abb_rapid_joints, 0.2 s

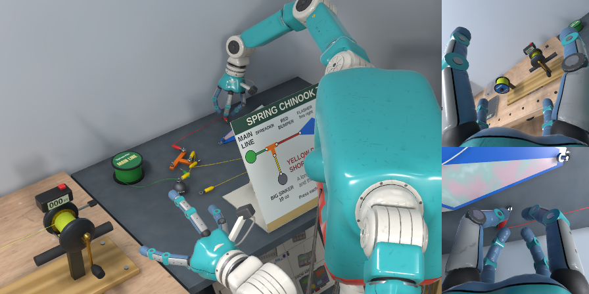R joints 41 96 -84 70 139 -47 -36, 347 -671 43, 22 19 -96, 98 -7 21, 26, tips 0 -20 123, 20 0 123, 0 20 123, -20 0 123. L joints 7 56 33 130 -75 56 -102, 394 322 431, 66 -75 -7, -74 -67 5, 126, tips 0 73 123, 73 0 123, 0 -73 123, -73 0 123. Torso joints 526. Base. Camera 278 1261 1258, 4 -82 -57, -100 -3 -3
T_ROB_R: MoveAbsJ [41.0,95.7,-84.0,70.4,139.2,-47.2,-36.3], vmax, fine, tool0;
T_ROB_R: g_MoveTo 26.3;
T_ROB_R: Set_thumb [0.0,-20.0,122.9];
T_ROB_R: Set_index [20.0,0.0,123.2];
T_ROB_R: Set_middle [0.0,19.7,122.8];
T_ROB_R: Set_ring [-19.6,0.0,123.0];
T_ROB_L: MoveAbsJ [6.7,56.4,33.0,129.7,-74.6,56.3,-101.6], vmax, fine, tool0;
T_ROB_L: g_MoveTo 126.1;
T_ROB_L: Set_thumb [0.0,72.7,123.1];
T_ROB_L: Set_index [72.8,0.0,123.1];
T_ROB_L: Set_middle [0.0,-72.8,123.1];
T_ROB_L: Set_ring [-72.8,0.0,123.1];
Set_torso [525.9];
Set_base [0.0,0.0,0.0];

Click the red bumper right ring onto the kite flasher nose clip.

T_ROB_R: MoveAbsJ [40.2,98.3,-85.5,74.7,138.7,-39.7,-21.0], vmax, fine, tool0;
T_ROB_R: g_MoveTo 26.6;
T_ROB_R: Set_thumb [0.0,-19.4,123.1];
T_ROB_R: Set_index [19.8,0.0,123.2];
T_ROB_R: Set_middle [0.0,19.4,122.8];
T_ROB_R: Set_ring [-19.5,0.0,123.0];
Set_base [0.2,0.0,0.0];
